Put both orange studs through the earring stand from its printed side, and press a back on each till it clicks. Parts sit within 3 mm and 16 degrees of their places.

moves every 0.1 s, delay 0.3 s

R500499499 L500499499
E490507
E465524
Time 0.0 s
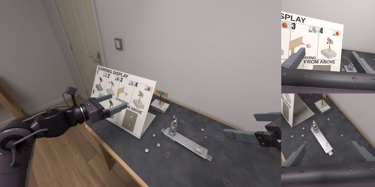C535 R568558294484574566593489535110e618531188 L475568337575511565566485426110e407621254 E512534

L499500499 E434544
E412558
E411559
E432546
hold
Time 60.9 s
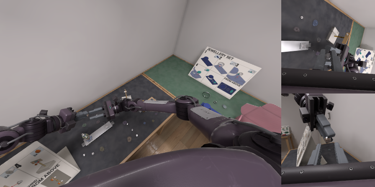C553 R426634313409488460460500592030e551599304 L424631314541567562547426549014e370556206 E485552

hold
hold
R502499499500500500470
hold
hold
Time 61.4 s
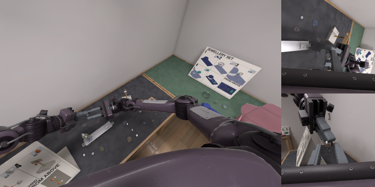C553 R425633313409488460460500592030e550598304 L424631314541567562547426549014e370556206 E485552

hold
hold
hold
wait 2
L501499499500500500511
hold
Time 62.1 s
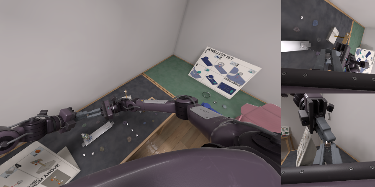C553 R425633313409488460460500592013e550598304 L424631314541567562546426549014e370556206 E485552

hold
R501499499500500500500
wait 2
L500498498
L497495497
R504498501 L494493494
R506498503502501499500 L491491491500500501500
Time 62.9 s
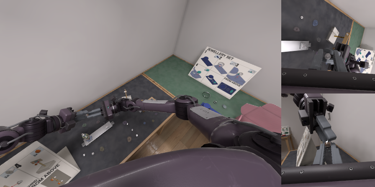C553 R425633313409488460460500592013e550598304 L423631314541567562546426549025e370555206 E485552

R513497509505502497500 L492494487498498504500
R522495517508504495500 L497501483496496508500
R522495517508503496500 L501504485496497508500
R512497508 L502503492
hold
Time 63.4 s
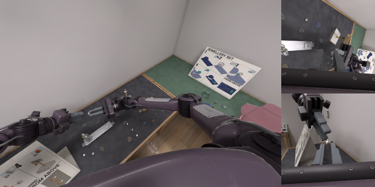C553 R431631319407497464464494593013e557595307 L420629308534572560550432553025e371547203 E485552

hold
Le500499502
R503498501501501500500 L502500497500499501497
R517495513506503497500 L507507488497497506500
R532493526511506493500 L510514480494494512500
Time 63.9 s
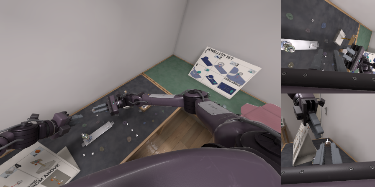C553 R432631319407498464464493593013e560593308 L419629307532573560551433554025e371545202 E485552

R539493532514507492500 L512519474493493515500
R538493533515506492500 L511520472493493515500
R536499533514506492500 L509523472492493515500
R535507532514506492500 L508526473492493515500e506556509
R535516532514506492500 L509530473492493515500
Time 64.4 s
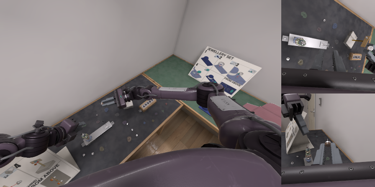C553 R449628335404517476473475593013e574581312 L423639295507584553557453567022e369551204 E485552

R536523531514506492500 L509535472492493516500
R536527531513506492500 L510537473493493516500
R535526532513507492500 L511537472493493515500
R534526530513506493500 L510536473492493515500
R531524527512506494500 L508533475493494514500
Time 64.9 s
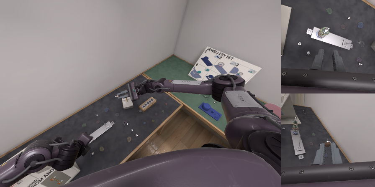C553 R467638351406534493477457588013e584574311 L427655282479589541558478578022e376582208 E485552

R523517520509504495500 L507526479495496510500
R516511513506503496500 L504516487497497507500
R508505507 L502508493
R502501500501501499500
R499499498
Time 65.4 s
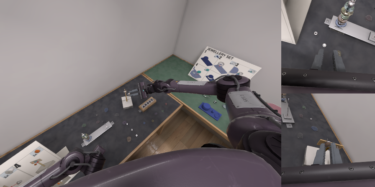C553 R481649365411544509480443580013e586574309 L431670271456585529553499585022e386599212 E485552

hold
L500500499
hold
hold
R499499499
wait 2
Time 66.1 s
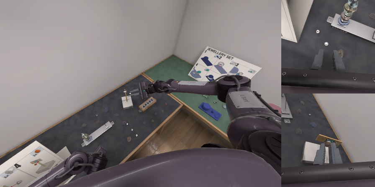C553 R482650365411545510480443580013e586574309 L431671270455585528552499585022e387599212 E485552

hold
L497503500500500501500
L493506502
L489510504
L485514506
L484516507
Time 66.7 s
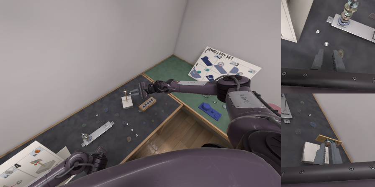C553 R481650365411545510480443580013e586574309 L430672271455585528552500585022e386599214 E485552

L485516505
L489514503499500500500
L493512501
L498510499
L500508499
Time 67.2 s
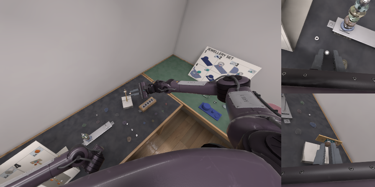C553 R481650365411545510480443580013e586574309 L423680274454584528552500585022e381592227 E485552

L500506499
L500503499
L500501499
hold
hold
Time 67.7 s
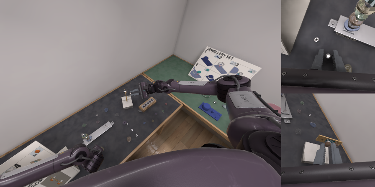C553 R481650365411545510480443580013e586574309 L421685274454585527552501585022e381590232 E485552

L500500499500500500478
hold
hold
hold
hold
hold
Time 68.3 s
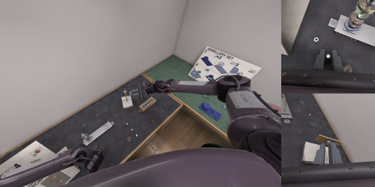C553 R481650365411545510480443580013e586574309 L421685274455585527552501585008e381590232 E485552

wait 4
L500500499
L499500499
hold
hold
L500495498
L501489499
L503482501501500498500
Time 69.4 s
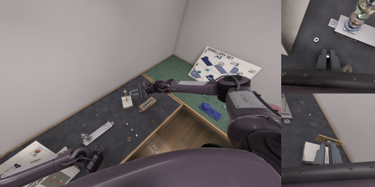C553 R481650365411545510480443580013e586574309 L421685274455585527552501585008e381590232 E485552

L505477504502500496500
L510476511503501492500
L514478518505501488500
L517479523506501485500
L520480525506502482500
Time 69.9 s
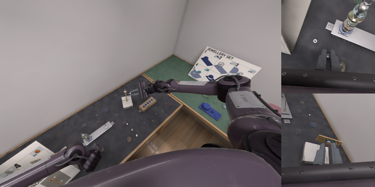C553 R481650365411545510480443580013e586574309 L424675277461587530553495585008e380590224 E485552

L522480525506502482500
L522479525507502482500
L521478524507502482500
L521478524507502482500
L521478525506502482500
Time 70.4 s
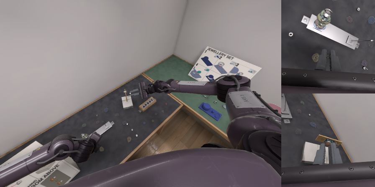C553 R481650365411545510480443580013e586574309 L435664291491591540549469582008e374580224 E485552

L520478526506502482500e497492501
L520478525506502482500e497493501
L520478524507501482500e499496501
L521478523507501482500
L520477524507502482500
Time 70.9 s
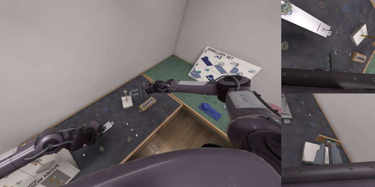C553 R481650365411545510480443580013e586574309 L446652305523583550537445575008e372575223 E485552

L520477524506502482500
L519479525506502483500
L517486528506502483500
L514495532506501483500
L511507538506501484500
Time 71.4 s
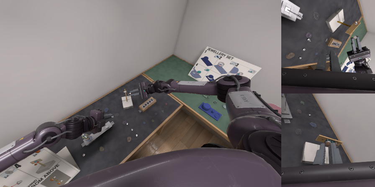C553 R481650365411545510480443580013e586574309 L458640319550564558517427567008e373576225 E485552

L508517542506501486500
L506520542505501487500
L505520538504501488500
L503516528503500491500
L502510518502500494500
